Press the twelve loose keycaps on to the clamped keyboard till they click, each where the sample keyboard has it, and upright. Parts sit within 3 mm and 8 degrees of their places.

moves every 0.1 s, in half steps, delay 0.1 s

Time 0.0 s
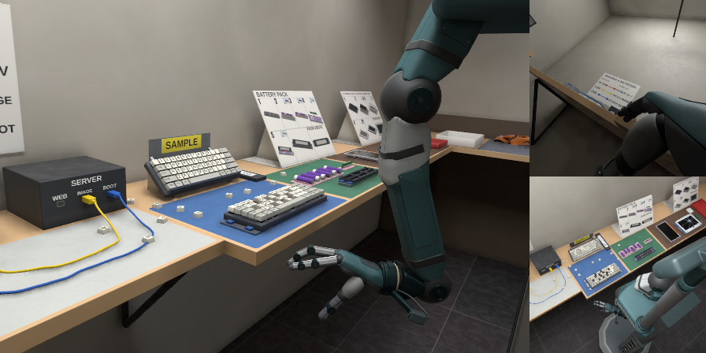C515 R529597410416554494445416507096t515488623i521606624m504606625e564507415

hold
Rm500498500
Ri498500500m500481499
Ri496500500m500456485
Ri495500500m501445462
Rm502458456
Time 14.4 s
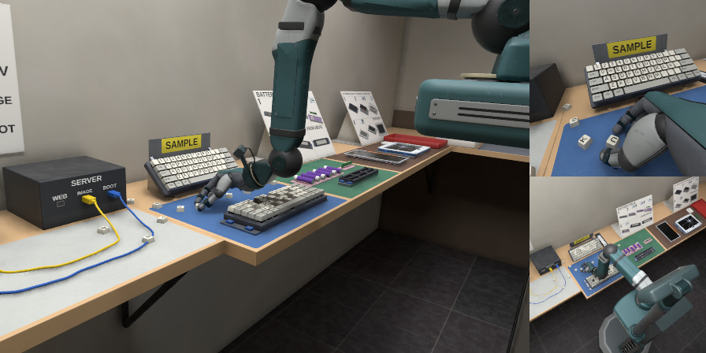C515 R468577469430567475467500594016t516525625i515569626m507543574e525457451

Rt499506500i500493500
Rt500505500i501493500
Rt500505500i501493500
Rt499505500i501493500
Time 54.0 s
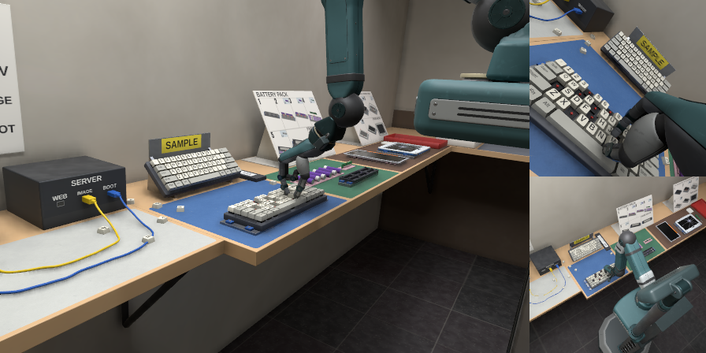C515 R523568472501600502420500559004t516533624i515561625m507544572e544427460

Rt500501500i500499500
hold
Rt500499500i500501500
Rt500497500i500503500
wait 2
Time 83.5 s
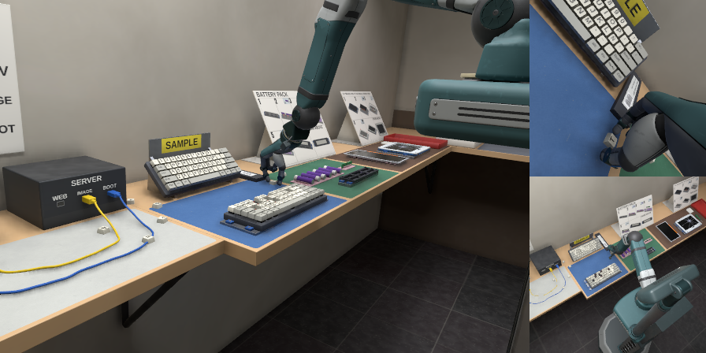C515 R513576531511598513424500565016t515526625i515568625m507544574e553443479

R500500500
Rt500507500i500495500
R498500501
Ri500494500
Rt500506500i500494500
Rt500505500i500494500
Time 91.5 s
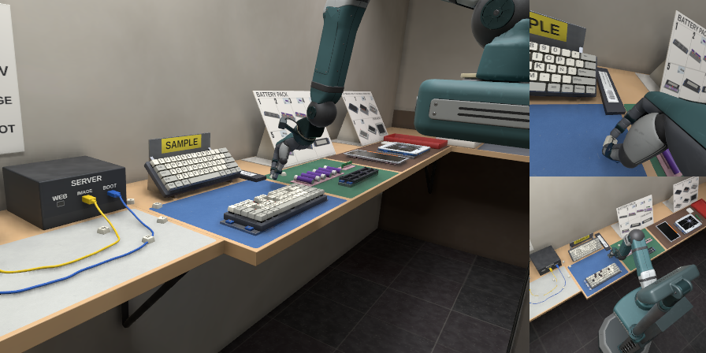C515 R513568515470595492473500596004t515532624i515560626m507543571e554434475

R480472369507454482500
R480474369508452484500
R482478371509450486500
R482486378510452487500
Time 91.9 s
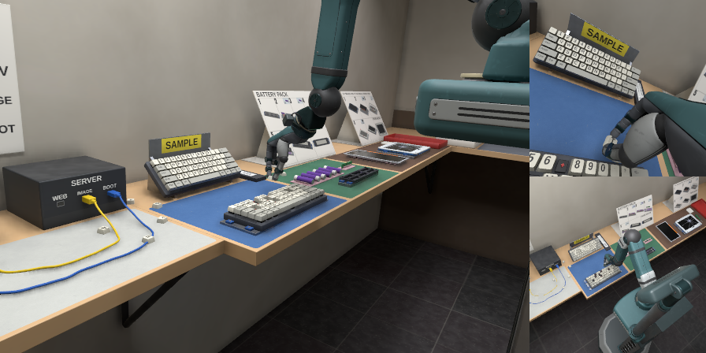C515 R511561489485598490443499582004t515532624i515560626m507543571e549424462

R484504407508462491500
R489518436505474494500
R490516464502486496500
R496506485
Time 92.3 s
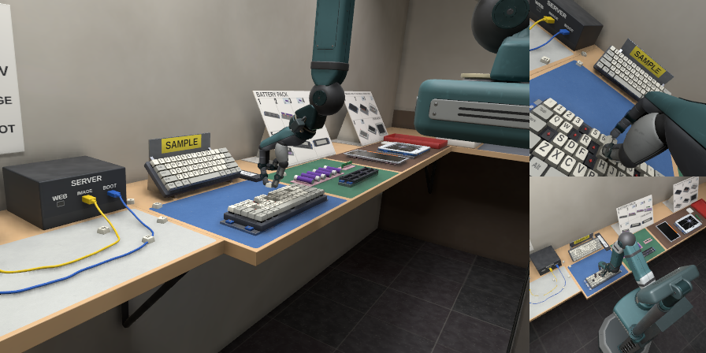C515 R509562469495600494423500563004t515532624i515560626m507543571e543422453

R498500494
R499500498498500501500
R497502500
R496512498
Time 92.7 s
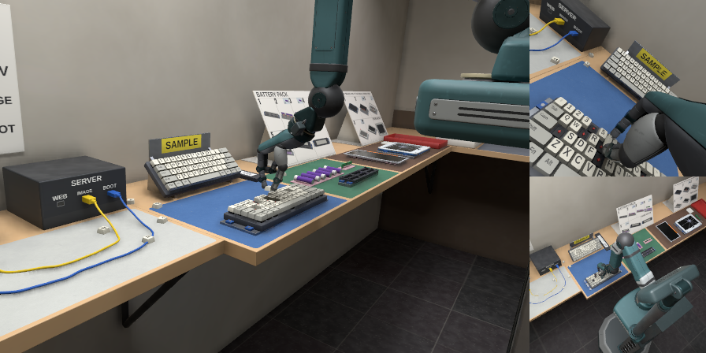C515 R509562468495600494421500562004t515532624i515560626m507543571e542422452

R494520499
R496524501
R498520501
R500510500
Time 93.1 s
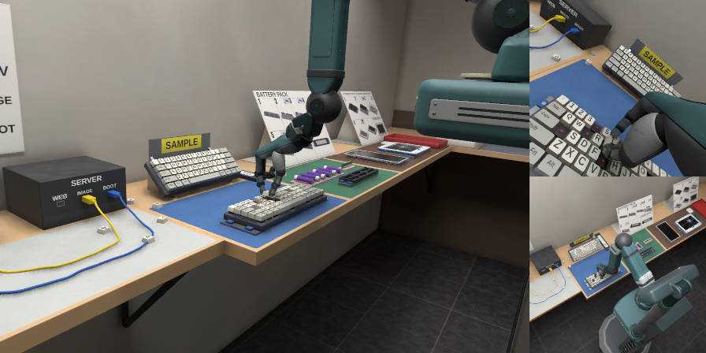C515 R508566467495600494421500562004t515532624i515560626m507543571e540426453

R500504500
hold
R500500500
Rt499502500
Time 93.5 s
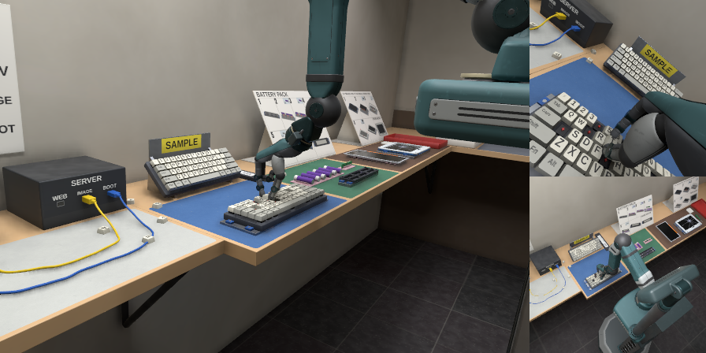C515 R507567467495600494421500562004t515532624i515560626m507543571e539427453

Rt500501500i500499500
Rt500499500i500501500
Rt501497500i500503500
Rt500496500i499505500
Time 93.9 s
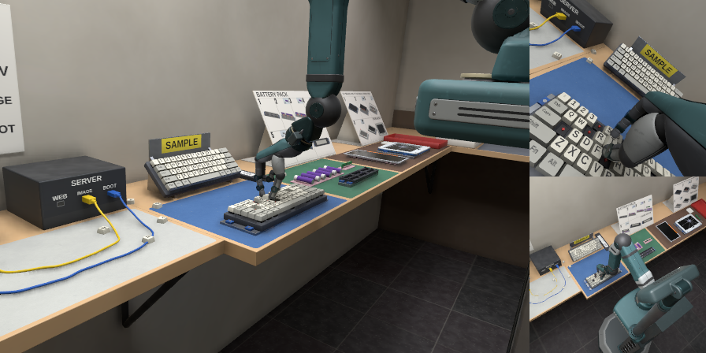C515 R508567467495600494421500562006t515531625i515560626m507543571e539427453

hold
Rt500500499
Rt500501500i500502500
hold
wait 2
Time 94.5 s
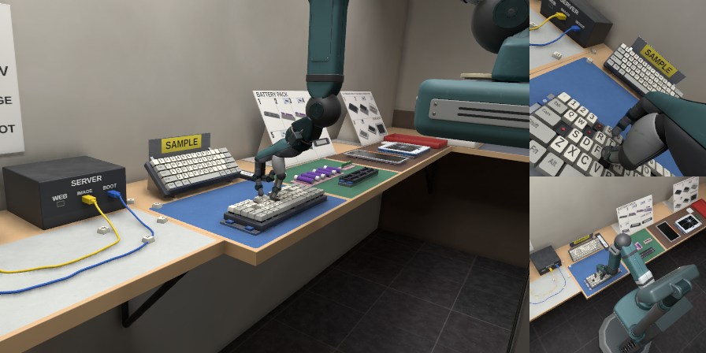C515 R508567467495600494421500562010t515529624i515565626m507543571e539427453

R500494500
R500490500
Ri500501500m500500501
Rm500500502
Ri500500499
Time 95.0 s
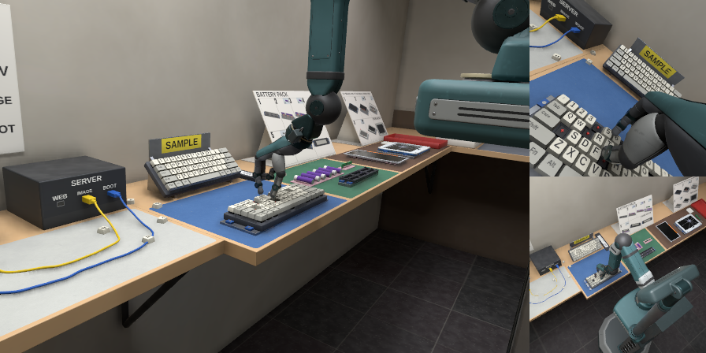C515 R508566467495600494421500562010t515529625i515565626m507543571e540426453

Rm500500502
R498498501501498502500
R495496506506498508500
R491494512511498514500
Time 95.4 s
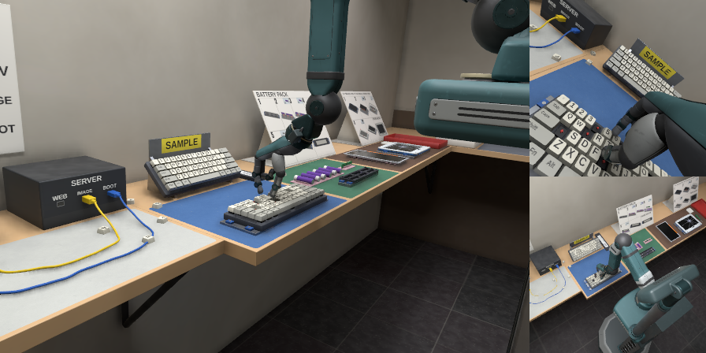C515 R507566468494600495421498561010t515529625i515565625m507543574e540426453

R491498512512500516500
R494502509510500513500
R496508505
R498514501
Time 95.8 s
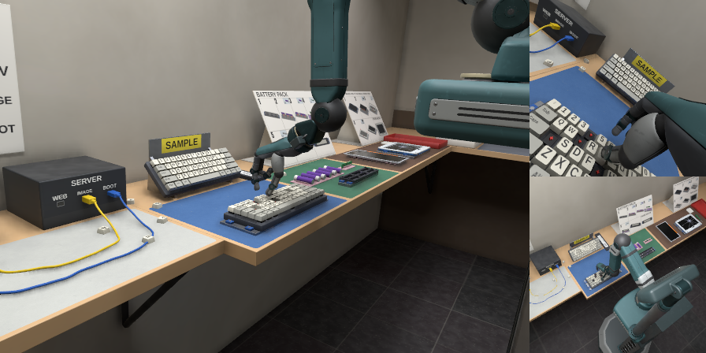C515 R505566470485599502421487560010t515529625i515565625m507543574e539429454

R500518500
R500520500
R498520501t500499500
R497516502t500497500
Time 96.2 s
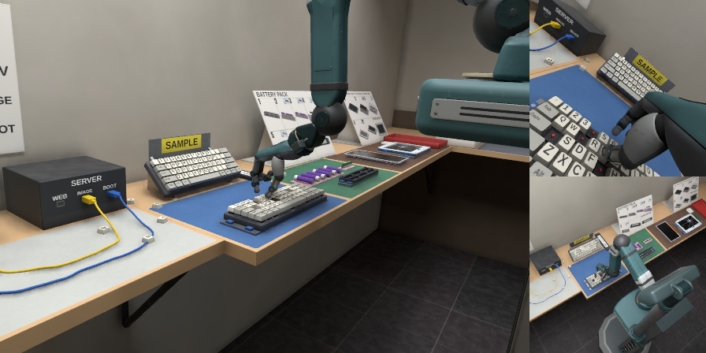C515 R505567470484599502421486560008t515531624i515565625m507543574e537431455

R497498502t500496501
R497480502
R498478501
Rt500501500
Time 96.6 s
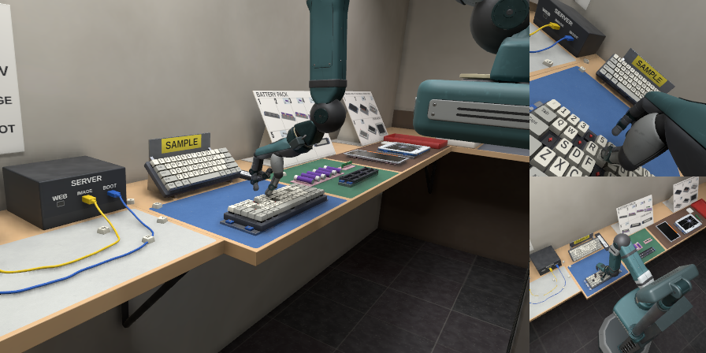C515 R505565470485599502421487560011t515528624i515565625m507543574e538430454

Rt500501500
hold
R497498500499500498500t500497500i500503500
R478486491493496490500
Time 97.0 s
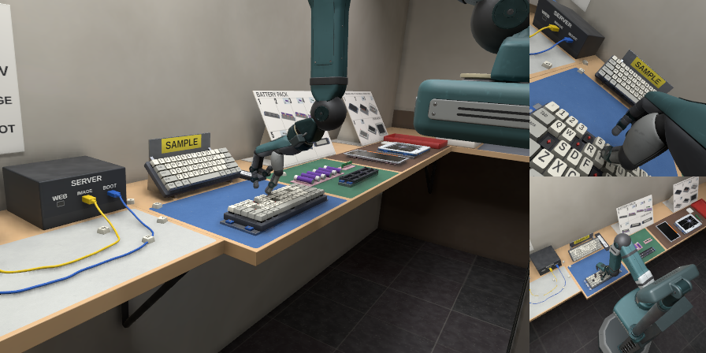C515 R505564470484599502421486560011t515529624i515565625m507543574e539428454

R455478481489490483500
R426484466491484484500
R401498453496478488500
R387510445500474493500
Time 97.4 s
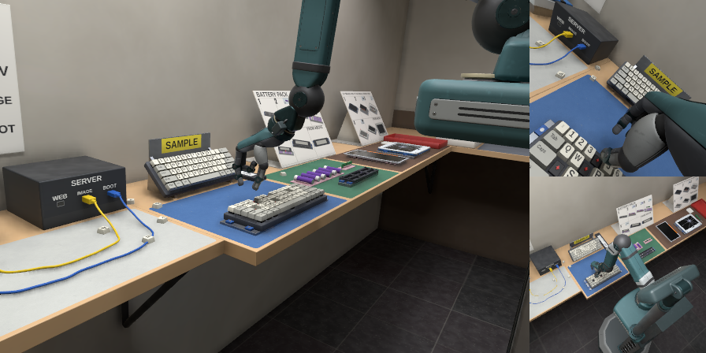C515 R493562465495600495416498553015t515526624i515568625m507543574e539424448

R387516441500474497500
R387516441502476499500
R389516441503478500500
R400520445503480500500
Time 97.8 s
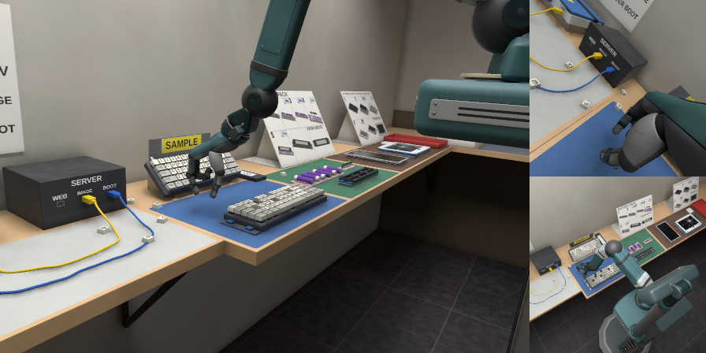C515 R469565453499600495407501537015t515526624i515568625m507543574e531430439

R412524451501484502500
R436530466501490502500
R461536479501494502500
R483538488
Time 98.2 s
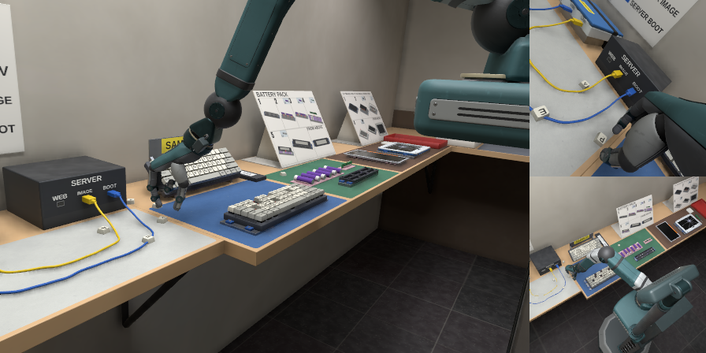C515 R454570445500600496404501527015t515526624i515568625m507543574e524440433

R495532496
R500520500
hold
hold
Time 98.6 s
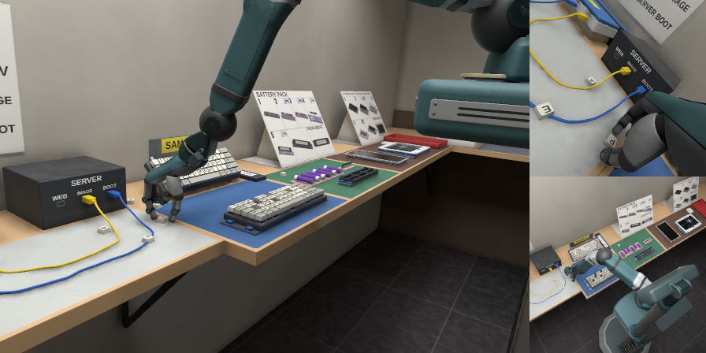C515 R452576443499600497403500526015t515526624i515568625m507543574e522446432

hold
Rt500506500i500496500
hold
hold
Rt500504500i500496500
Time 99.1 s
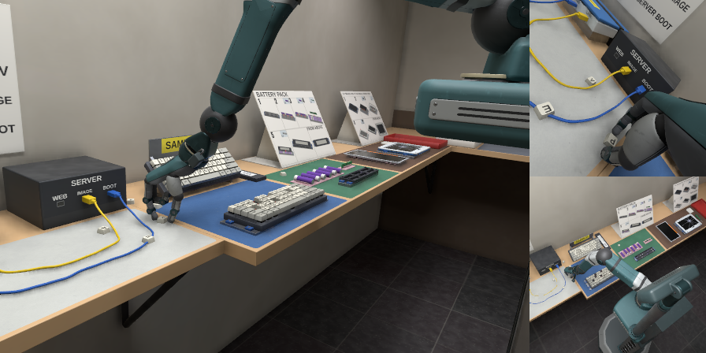C515 R452576443499600497403500526010t515529624i515565625m507543574e521446432

Rt500504500i500496500
R500500500502498499500t500504500i500496500
R499500498507488500500t500504500i500496500
R498500497516478498500t500501499i500499499m500500499
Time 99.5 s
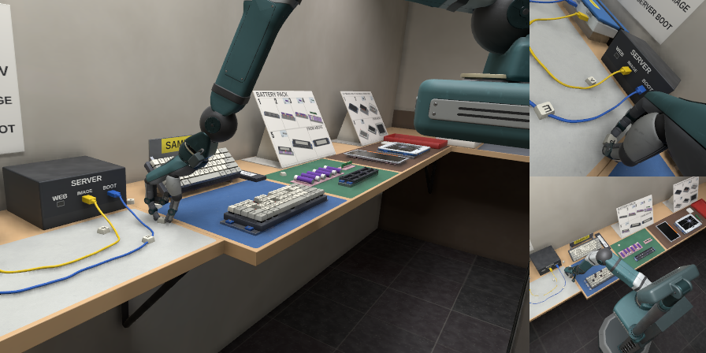C515 R452576444499600497403500526004t515533625i515562625m507543574e521446432

R499502496525466496500i500499499
R501502494530458497500m500500498
R502502493536454500500
R504502492538452504500
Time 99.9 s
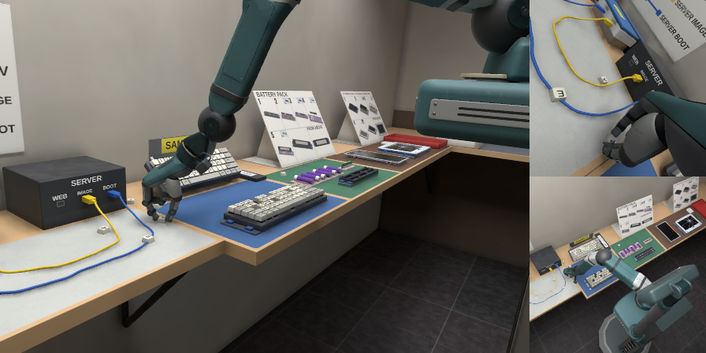C515 R452576443500599514400500502004t516533624i515562625m507544573e521446431

R504502492539452505500
R505504494540456510500m500500499
R506504495538460514500
R506504495538464516500
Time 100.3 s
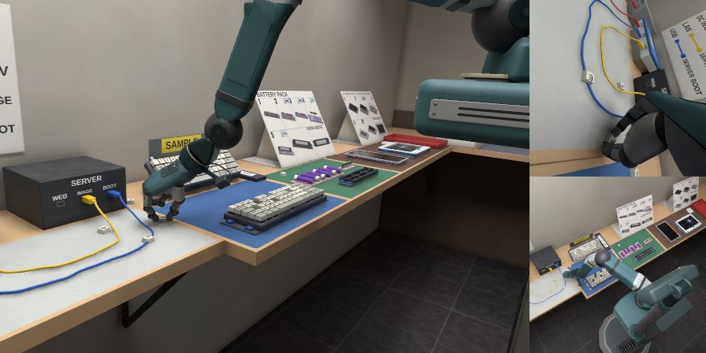C515 R452577443486591539405500467004t515533624i515562625m507544572e521447429

R504504495531472514500
R503504498521482511500
R503502500510492507500
hold
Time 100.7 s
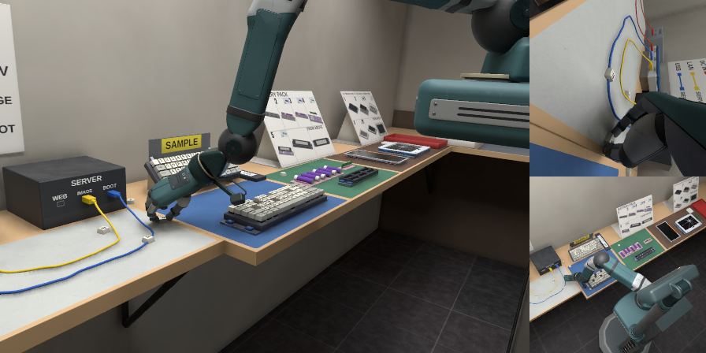C515 R452577443467578554414500448004t515533624i515562625m507544572e520450427

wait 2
Ri500499500
R500498500499500498500t501500500i500499500
R498496501490508493500t500498500i500502500
R495494504479518489500t500495500i500505500
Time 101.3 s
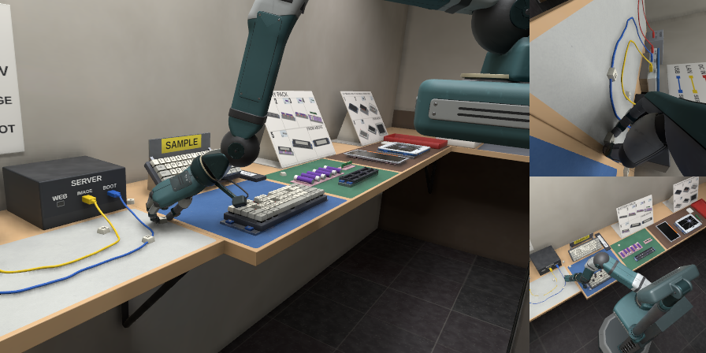C515 R452577443466577555415500448005t515533624i515562625m507544572e519450427

R494492505465530484500t500495500
R495494506454544482500t500495500m500500501
R494494509448556485500i500502500m500500502
R494494509444564490500t500497500i500502500
